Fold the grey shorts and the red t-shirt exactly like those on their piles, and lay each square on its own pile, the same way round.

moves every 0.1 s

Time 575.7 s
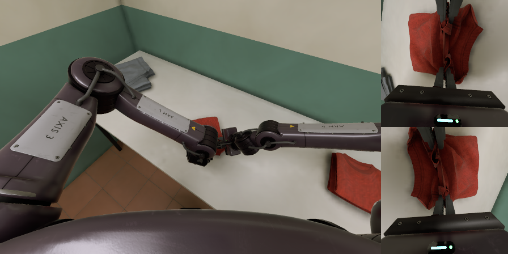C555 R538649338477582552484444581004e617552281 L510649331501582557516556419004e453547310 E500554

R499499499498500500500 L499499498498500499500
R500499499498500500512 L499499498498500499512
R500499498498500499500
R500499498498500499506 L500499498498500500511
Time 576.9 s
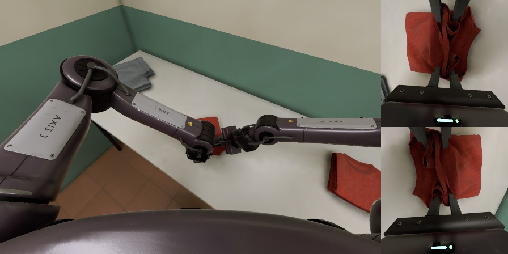C555 R539649337479586547483450585022e616551282 L510649330502586551517550415022e450546310 E500554

R500500493491500498500 L501500493491500498500
R500500491489500498500 L500501491489501498500
R501501491489500498500 L500501491489501498500
R502501490489500498500 L501501490489500498500
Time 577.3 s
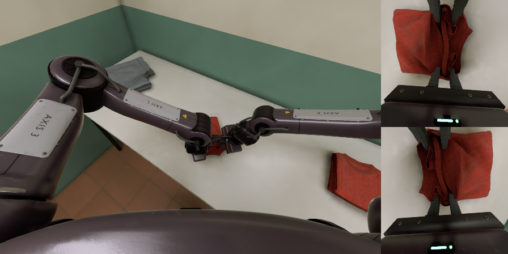C555 R539650334481593532482465592022e614549285 L511650326505593537518535408022e445546310 E500554

R502501489489500498500 L502501489489500498500
R501500488490500498500 L502501488490500497500
R501500487490500498500 L502501487491500498500
R501501486490500498500 L502501486491500498500e497501500
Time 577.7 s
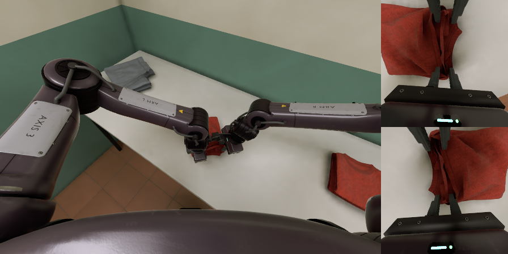C555 R540650329484597517481480596022e612548288 L512650321508597522519521404022e442547310 E500554

R501501486491500498500e493496508 L502501486491500498500
R502500487491500498500 L501500487491500498500
R502500489491499498503 L501500489491500498503
R502499492494500498500 L499499493493500499500
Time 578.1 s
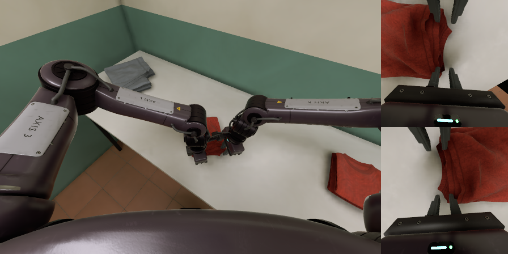C555 R541651324486599504480493598022e609547290 L513651316511599509519507402022e440548310 E500554

R502497495496500499508 L498496496496500499508
R503493496497500499500 L498493497498500499500
R503489497498500499506 L497490497498500500505
R502486497 L497486498498500500500
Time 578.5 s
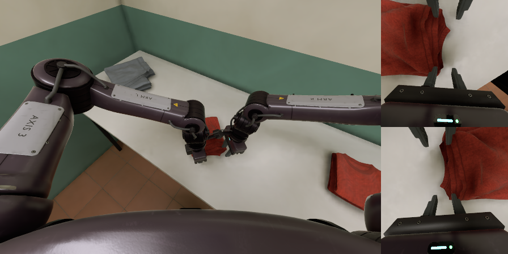C555 R543648323487599500480497598035e609546290 L512648315511599505519503402035e438547310 E500554

R501484498499500500505 L497484499498500499505
R501482498498500500500 L496482499
R501481499498500499500 L496482500499500500500
R500488499 L497488500
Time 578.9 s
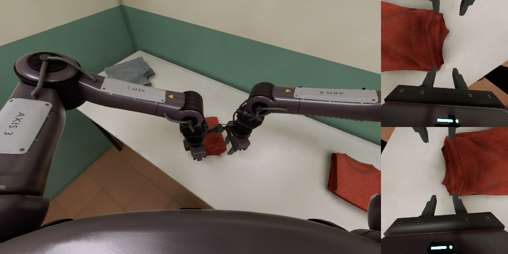C555 R544640322488599498481500598040e610543289 L511640316512599503519501402040e435543309 E500554

hold
hold
hold
hold
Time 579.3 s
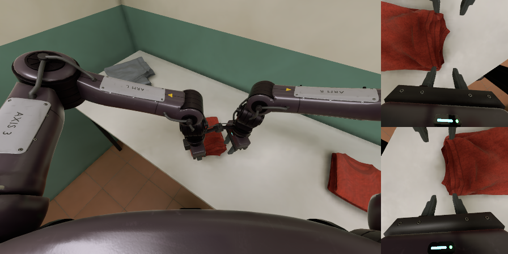C555 R544640322488599498480500598040e610542289 L511640316512599503519500402040e435543309 E500554

R498501501501500500503 L500501501500500500503
R497502504502500501507 L500502504501500500505
R497504506502500501500 L501504505502500500500
R497505507503500500512 L501505506503500500507
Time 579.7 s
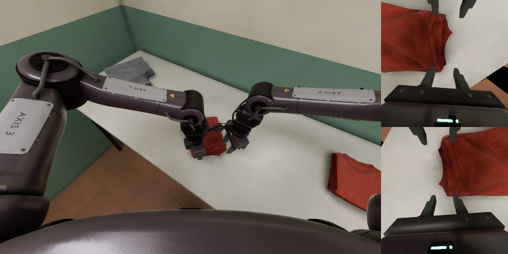C555 R543642325487599500480497598050e610543289 L511642318511599505519502402050e436543309 E500554

R497505507503500500500 L501506507504500501500
R496506507504500501506 L501507506504499501505
R497507507504500501500 L501508505503499500500
R497508505504500501505 L500508505504500500504
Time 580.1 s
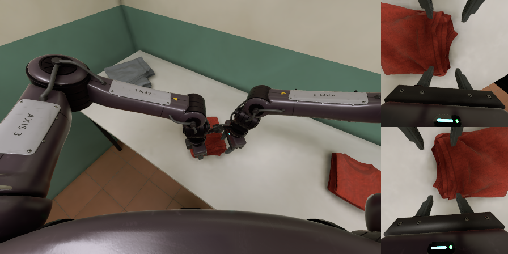C555 R542645328486599505480492598063e609545290 L512645321510599510520508402059e438545310 E500554

R497508504504500500500 L500508504504500501500e507502501
R498509502503500500500 L500509502503500501500e508502501
R499509501502500500500 L500509500502500500500
R499510499 L499510499
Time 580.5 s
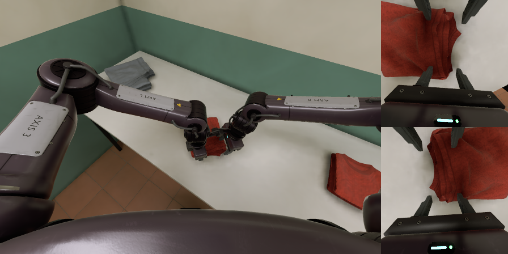C555 R541650329486599509480488597063e609547290 L512650322510599514520512403059e440547310 E500554

R499508500 L499508500
R499509499 L498509500
R499508499 L499509499
R499508499 L499508498
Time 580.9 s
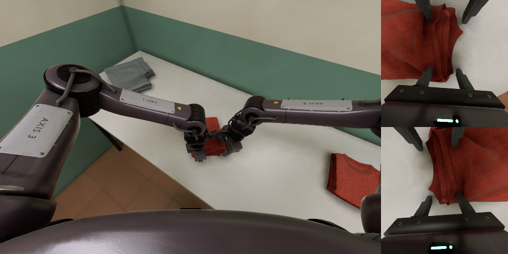C555 R541654329486599509480488597063e608549291 L512654322510599514520512403059e441549310 E500554

R499506499 L499506499
R499505499 L499505499
hold
hold
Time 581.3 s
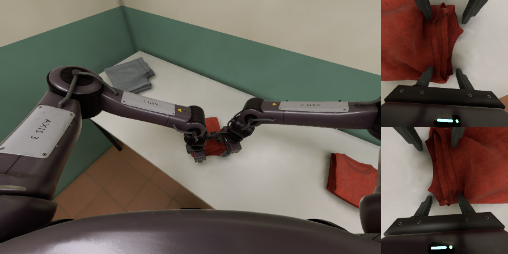C554 R541656330486599509480488597063e607551292 L512656322510599514520512403059e441551310 E500554

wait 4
R500502499500500500495 L500501499500500500495
R500502500499500500489 L500502500500500500490
R500502500500500500500
R499502501501500500483 L499502501501500500485
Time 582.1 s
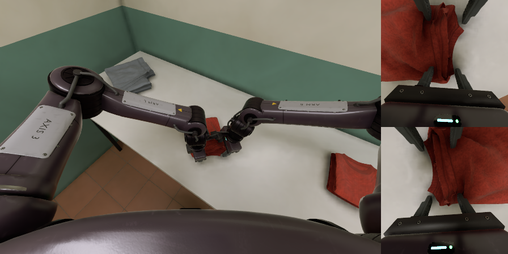C554 R541656330486599509480488597060e607551292 L512656323509599514520512403049e442551310 E500554

R499502503502500501500 L499501501
R499501503502500501494 L499501501501500500495
R499501503502500500500 L498501502
R499501503501500500494 L498502502501500500495
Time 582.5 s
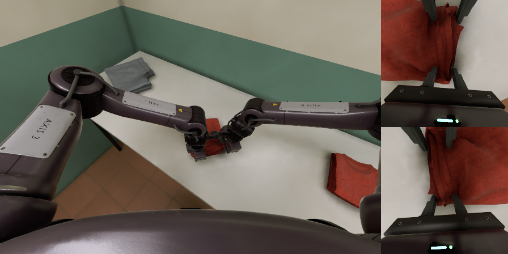C554 R541656331485598512480485597041e608551292 L512656324509598516520514403039e441551310 E500554

R499501504502500500500 L498502502
R499501502502500500495 L499501502502500500495
R499501502502500500500 L498501502502500500500
R499502501502500500495 L498502501502500500496
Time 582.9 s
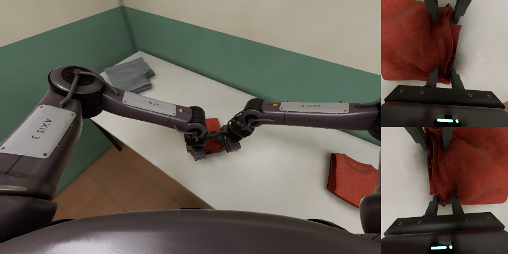C554 R540656333484598515480482596030e608551291 L512656325509598519519517403029e442551310 E500554

R499501501502500501500 L498502502502500500500
R499501501502500501495 L498502502502500501495
R499501502503501500500 L498501502503500501500
R499502501503501500495 L498502502503500500495
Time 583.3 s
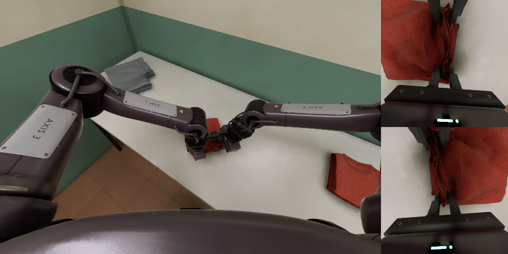C554 R540656334483597518480479596021e609551291 L512656326508597523519521404021e442550310 E500554

R499501501503500501500e500498500 L498502502503500500500
R499501502503500501494e500499500 L498502502503500501494e506498500
R499501503504500500500 L498501503504500501500
R500501502504500500495 L498501503504500501496
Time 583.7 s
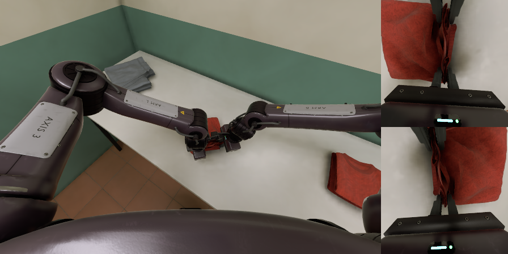C554 R540654335482595524481473594013e610550290 L512654328507596528519527406012e444548311 E500554

R500501501504500501500 L498501502504500501500
R499502501504500501497 L498502501504500501497
hold
L498502500
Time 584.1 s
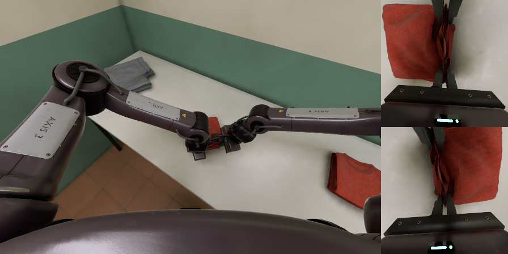C554 R539654336481594529481468593009e611551288 L511654328506594533518532407008e445548311 E500554

hold
hold
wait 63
R500498500 L498498500
R500494500 L498494500
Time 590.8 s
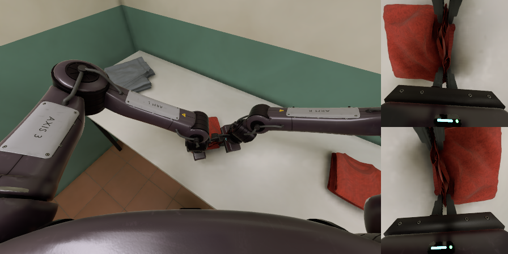C554 R540654336481594529481468593008e611550288 L511654328506594533518532407008e445548310 E500554

R500491500499500499500 L498491501499499500500
R500489501498500499500 L498489501
R499487501 L498487501499500500500
R499485502499500499500 L498485501498500500500
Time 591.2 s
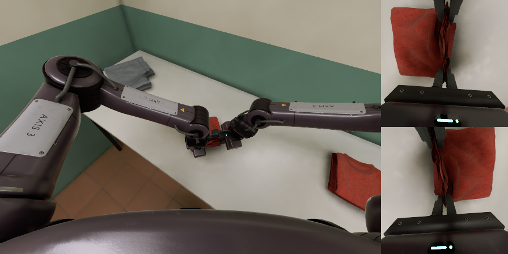C555 R540649336482595527481470594008e611548288 L511649329506595531519530407008e443546310 E500554

R499483502498500499500 L498483502498500499500
R499482503498500499500 L498482502498500499500
R498481505498500499500 L497481504498500500500
R498479507497500499500 L497480506497500500500e496488499
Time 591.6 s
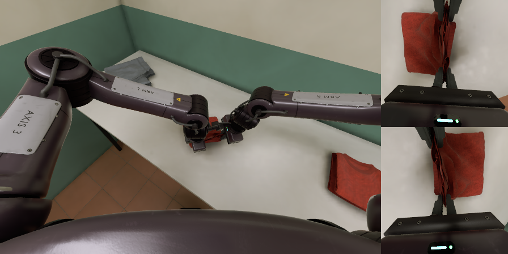C555 R539641339483596523481474595008e611545288 L510641331506596528519526405008e440541310 E500554

R498478509496500499500 L497478509496500499500e493486498
R496477511496500499500 L496477512496500499500
R496476513496500499500e488487509 L496476514496500499500
R496475514496500499500e486486510 L496475514496500499500
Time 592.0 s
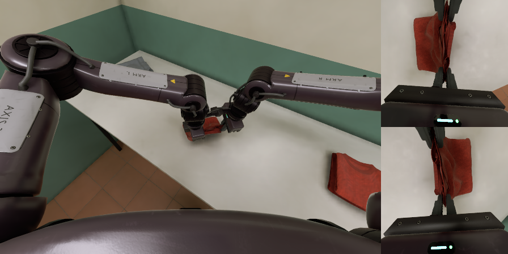C555 R538631344484597517481480596008e607540291 L509631336508597522519520404008e437536309 E500554

R496476514496500499500e485487510 L496476514496500499500
R496476514495500499500 L496476514496500499500
R496476514495500498500 L496477514496500499500
R496476514496500498500 L496476514495500499500
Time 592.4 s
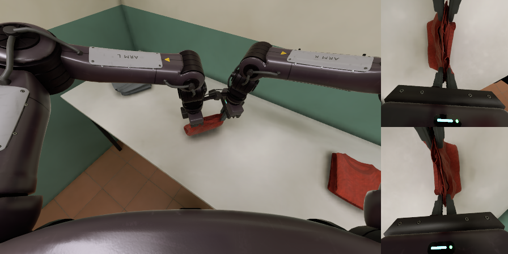C555 R537621351486598510480487597008e601534295 L508621343509598515520513403008e435531307 E500554

R496477511496500499500 L496476511495500499500
R497477508496500499500 L497476508496499499500
R498476506496500499500e483485506 L498477505496499499500
R498476504496500499500e483479503 L499477504497500499500
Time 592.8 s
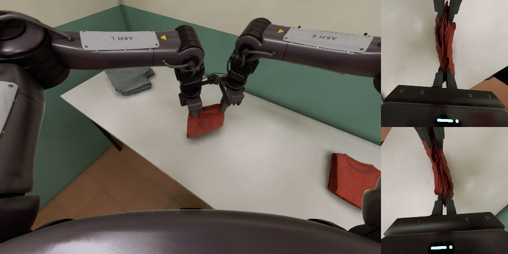C555 R536611355487599504480493598008e595528297 L507611347511599509520507402008e435527306 E500554

R499477503497500499500e483478502 L498477503497500500500e507484496
R499478502497500499500e484480501 L498478502497500500500e508480494
R499480501497500499500e485484501 L499479501497500499500e507484495
R499482500e486487501 L499482500497500499500e507487496
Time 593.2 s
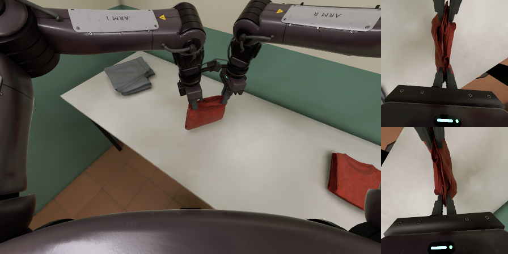C555 R536602356488599500480498598008e589519297 L507601348512599505520502402008e437520304 E500554

R499483500498500499500e487487500 L499484500498500500500e507488496
R499486499498500500500e488489500 L499486499499500500500e506490496
R499492499 L499491499499500500500
R500497499
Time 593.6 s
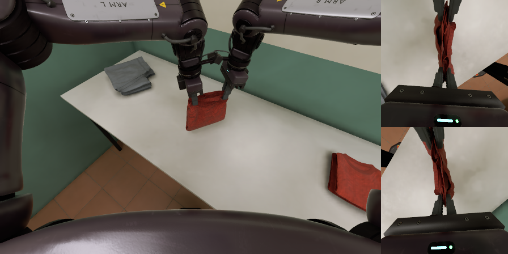C555 R536597356488599498480500598008e586515296 L507596349512599503520500402008e439515302 E500554

hold
hold
L499500498
hold
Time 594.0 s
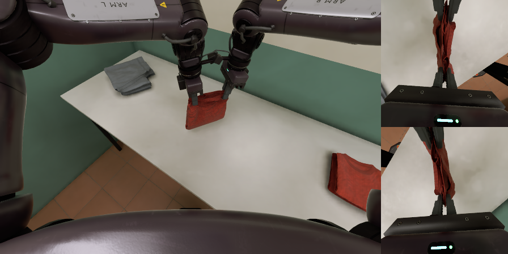C555 R536597356488599498480500598008e586515296 L507597348511599503520500402008e439515302 E500554

hold
R499499497
hold
hold
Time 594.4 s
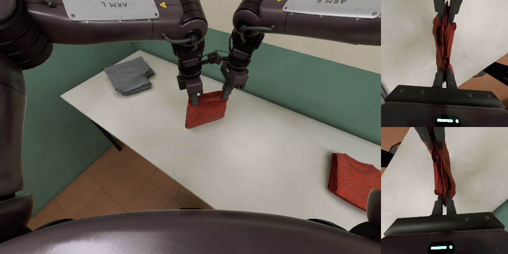C555 R536597356488599498480500598008e587515296 L507597348511599503520500402008e439515302 E500554

hold
hold
hold
R500500499
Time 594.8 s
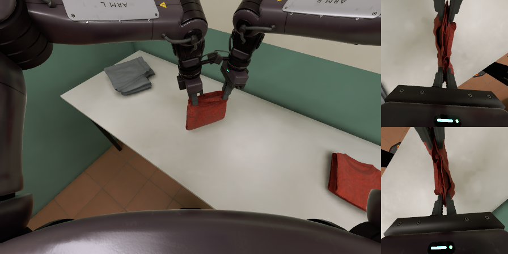C555 R536597356488599498480500598008e587515296 L507597348511599503520500402008e439515302 E500554

hold
hold
hold
R499499498
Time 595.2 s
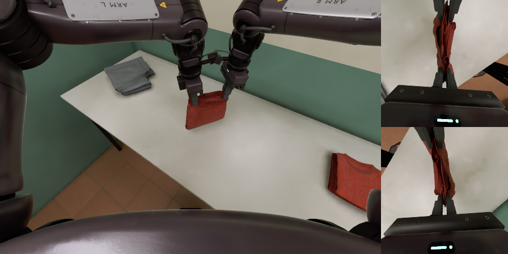C555 R536597356488599498480500598008e587515296 L507597348511599503520500402008e439515302 E500554

hold
hold
hold
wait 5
B500498499
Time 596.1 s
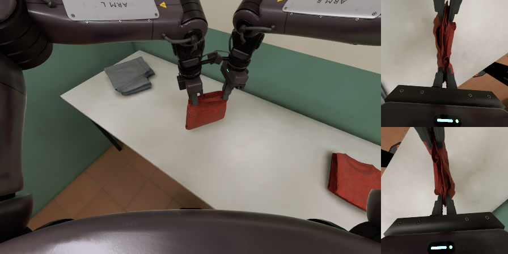C555 R536597356488599498480500598008e587515296 L507597348511599503520500402008e439515302 E500554

B499492494
B498482486
B497472478
B496462470
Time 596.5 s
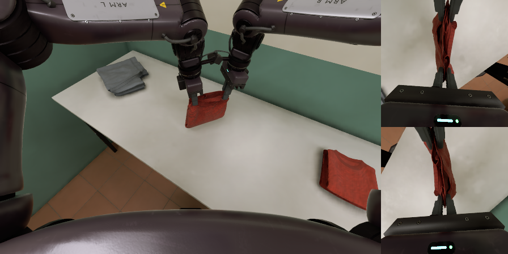C555 R537597356489599498480500598008e589515296 L508597348512599503520500402008e441515302 E500554

B494454464
B493448460
B493445457
B493443455
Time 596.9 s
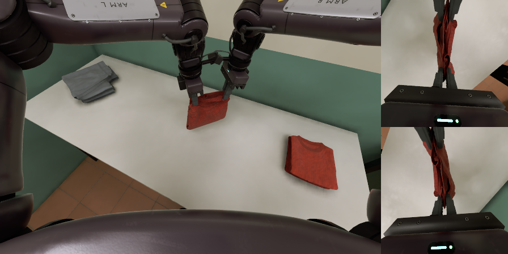C555 R536597356488599498480500598008e587515296 L507597348511599503520500402008e439515302 E500554

B492443455
B492444457
B493448460
B495455464
